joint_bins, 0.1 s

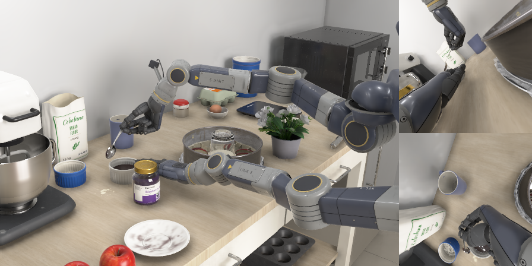R joints 56 98 -89 45 -86 62 -44, 686 -532 124, 87 24 -43, -25 -53 -81, 0, tips 19 41 124, 24 52 126, 6 49 124, -10 43 56, -22 42 51. L joints -48 77 -76 10 26 -22 51, 581 -392 -16, 39 -29 -88, -65 59 -48, 28, tips 55 -104 74, 26 -140 101, 4 -153 102, -18 -145 97, -40 -123 85. Torso joints 510. Camera 640 869 660, -12 -92 -37, -99 12 2

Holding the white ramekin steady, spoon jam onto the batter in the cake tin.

125 126 129 120 132 135 116 0 127 126 129 128 127 127 128 128 128 128 128 128 128 128 128 128 128 128 128 128 128 128 67 128 128 128 128 128 128 128 128 128 128 128 128 128 128 128 128
